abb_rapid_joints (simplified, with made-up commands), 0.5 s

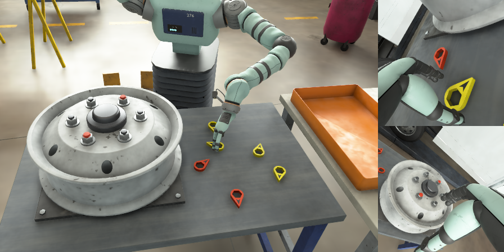R joints 148 66 -78 100 -117 119 -153, 455 -105 469, 0 0 -100, 100 0 0, 81, tips 13 -10 103, 18 89 104, 3 90 105. L joints 79 63 -72 87 78 -54 53, 657 236 34, 0 0 -100, -97 24 0, 69, tips 13 0 105, 18 -79 107, 4 -82 105. Torso joints 152. Base. Camera 1506 242 783, -77 -11 -63, -17 98 4
T_ROB_R: MoveAbsJ [148.4,65.6,-78.3,99.9,-117.2,119.1,-152.8], v10, fine, tool0;
T_ROB_R: g_MoveTo 80.6;
T_ROB_R: Set_thumb [12.6,-10.3,103.3];
T_ROB_R: Set_index [17.8,89.0,104.3];
T_ROB_R: Set_middle [3.4,89.6,105.3];
T_ROB_L: MoveAbsJ [79.4,63.0,-71.7,86.8,77.8,-54.3,52.6], v10, fine, tool0;
T_ROB_L: g_MoveTo 68.5;
T_ROB_L: Set_thumb [12.8,0.3,104.8];
T_ROB_L: Set_index [17.5,-79.3,107.0];
T_ROB_L: Set_middle [3.7,-82.2,105.3];
Set_torso [151.7];
Set_base [0.0,0.0,0.0];

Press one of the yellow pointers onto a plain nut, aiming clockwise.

T_ROB_L: MoveAbsJ [77.6,61.9,-71.8,85.1,77.0,-51.4,48.9], v40, fine, tool0;
T_ROB_L: g_MoveTo 62.7;
T_ROB_L: Set_thumb [12.8,-5.1,104.8];
T_ROB_L: Set_index [17.5,-87.3,105.0];
T_ROB_L: Set_middle [3.7,-72.6,105.3];
Set_base [-0.1,-0.1,0.0];
